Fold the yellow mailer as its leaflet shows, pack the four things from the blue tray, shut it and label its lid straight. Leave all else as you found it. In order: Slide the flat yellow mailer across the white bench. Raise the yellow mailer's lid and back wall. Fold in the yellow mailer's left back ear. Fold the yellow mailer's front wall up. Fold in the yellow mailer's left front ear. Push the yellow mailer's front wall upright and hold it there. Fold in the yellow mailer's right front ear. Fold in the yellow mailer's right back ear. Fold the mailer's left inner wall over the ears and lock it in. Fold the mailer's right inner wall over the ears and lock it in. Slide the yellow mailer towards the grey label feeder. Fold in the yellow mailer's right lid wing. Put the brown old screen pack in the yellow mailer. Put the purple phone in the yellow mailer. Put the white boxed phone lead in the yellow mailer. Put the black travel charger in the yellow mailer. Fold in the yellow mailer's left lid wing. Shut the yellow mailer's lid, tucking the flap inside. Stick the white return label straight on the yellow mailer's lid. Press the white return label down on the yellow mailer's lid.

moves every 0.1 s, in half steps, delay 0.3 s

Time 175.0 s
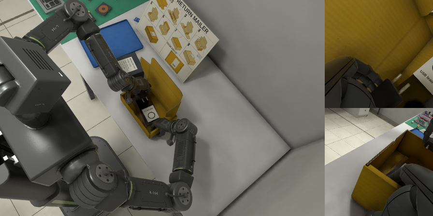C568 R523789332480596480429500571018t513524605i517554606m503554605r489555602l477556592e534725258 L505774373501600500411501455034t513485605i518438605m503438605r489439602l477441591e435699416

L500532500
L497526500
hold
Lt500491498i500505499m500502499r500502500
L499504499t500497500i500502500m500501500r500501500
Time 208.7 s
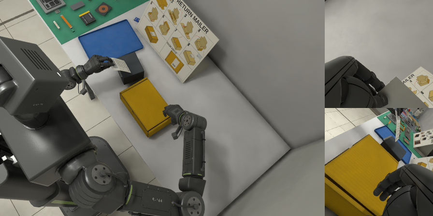C568 R535763341499600502441498581033t513517604i517562605m503562605r489563602l477564592e541712250 L469751398584537540467593484000t512464603i518456605m502457604r491465547l482465543e358735354

Le518446627
Lm498509495e529444624
L503500494e537456604
L523496464500496500500e538500547
L545490429501492499500i499513494m499510494e538548486
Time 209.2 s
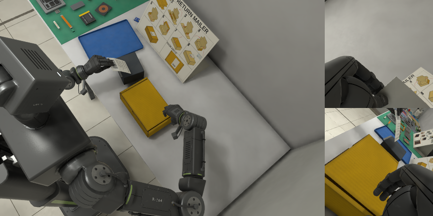C568 R535763341499600502441498581033t513517604i517562605m503562605r489563602l477564592e541712250 L470751397584537540467593484000t512464603i517457605m507457604r491464547l482465543e357726377

L565488405501490499500e545584441
L576492393503490497500e554600416
L585498393503490497500i495509496m500512493e568602405
L589502394501490496500e581596400
L593506396501492496500
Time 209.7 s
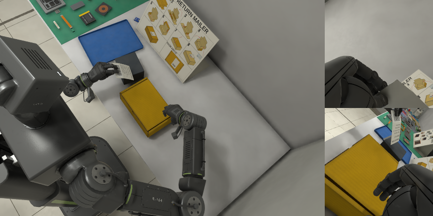C568 R535763341499600502441498581033t513517604i517562605m503562605r489563602l477564592e541712250 L477750388582536544468593483000t512464603i522459604m504456605r491464547l482465543e364728384

L595508397501492496500i497511495
L595510397503492497500
L591510401503490497500
L578510414503490497500i495509495m500513492e593536423
L560506433501492496500e579524448
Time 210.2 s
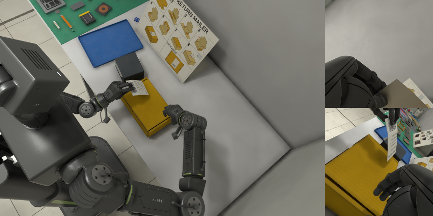C568 R535763341499600502441498581033t513517604i517562605m503562605r489563602l477564592e541712250 L494752368579534551472594482000t511464603i522458605m504456605r491464547l482465543e379746365

L537504458e553512473
Le529506489
L505500491
L500498497500500500500
Lt503478489
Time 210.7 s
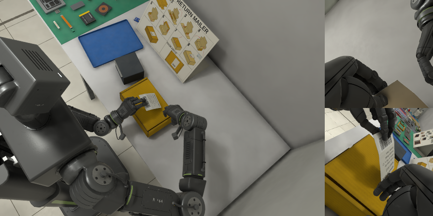C568 R536763340499600502441498581033t513517604i517562605m503562605r489563602l477564592e541712250 L508753354577531556475595482000t512464603i522459604m506456605r491464547l482465543e396754351

hold
L499500501499498499500
L502502504496494499500
L506504506493490496500t504478490
L507504507490486493500
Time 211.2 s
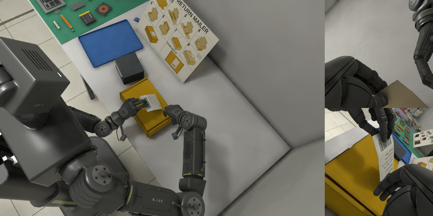C568 R536763340499600502441498581033t513517604i517562605m503562605r489563602l477564592e541712250 L508753353577531556475595482000t512464603i522459604m506456605r491464547l482465543e397754351

L510506507488484492500
L510506510488482492500
L509506508488484492500
L506502506491488495500t504478489i495511495m498514491
hold
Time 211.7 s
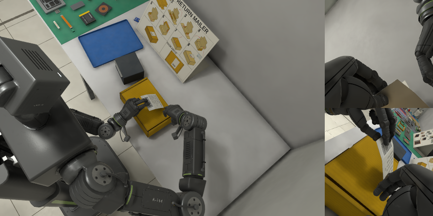C568 R536763340499600502441498581033t513517604i517562605m503562605r489563602l477564592e541712250 L510754354573532560480595475000t512464604i522458604m506456605r491464547l482465543e400754347

hold
hold
hold
hold
L499500501
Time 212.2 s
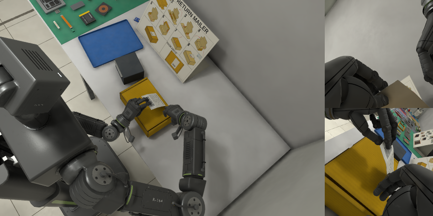C568 R536763340499600502441498581033t513517604i517562605m503562605r489563602l477564592e541712250 L511755355570532563484594469000t512464604i523459605m505456605r491464547l482465543e404755344

L497500503
hold
Lt505478489i494512494
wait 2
L497502500501502501500t506478489i500512495
L496506499503506503500
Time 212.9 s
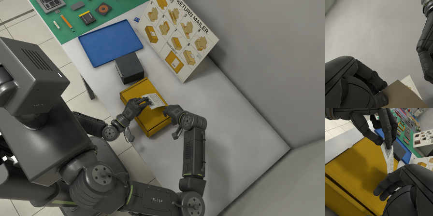C568 R536763340499600502441498581033t513517604i517562605m503562605r489563602l477564592e541712250 L511755356570532563484594469000t512464604i521458605m505456605r491464547l482465543e404755344

L496508499504508504500
L494508497504508504500i500514493m499511493
hold
hold
Lt503478489i499514494m498510494
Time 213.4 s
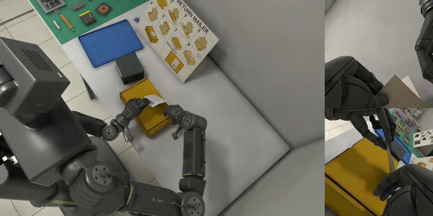C568 R536763340499600502441498581033t513517604i517562605m503562605r489563602l477564592e541712250 L511756355571533562482594471000t513464604i517455606m505458604r491464547l482465543e403755345

hold
hold
L497492500509512503500t502482491i499512494m498509494
L496488502516520507500t501484492i500511495m498507495
L496488502514520508500t501486494i500510496m499507496
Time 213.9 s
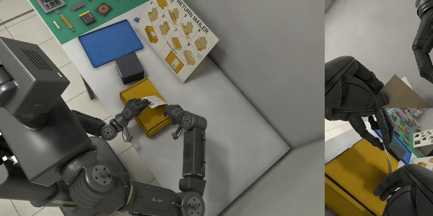C568 R536763340499600502441498581033t513517604i517562605m503562605r489563602l477564592e541712250 L511757355572533561480594473000t514464604i518456606m506458604r491464547l482465543e402755346

L496492502t501487495i499509497
Lt500488495i498508497m499507496
Lt500488495i499507497
Lt501489495m499506496
Lt501489496
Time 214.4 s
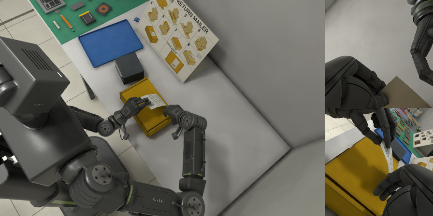C568 R535763341499600502441498581033t513517604i517562605m503562605r489563602l477564592e541712250 L510755355576532556475595481000t513465604i520456606m506457604r491464547l482465543e400754351

Li498506498
Li498505498
L497500500m499506497
L496508499501498499500
L493516496503498500500t501490496
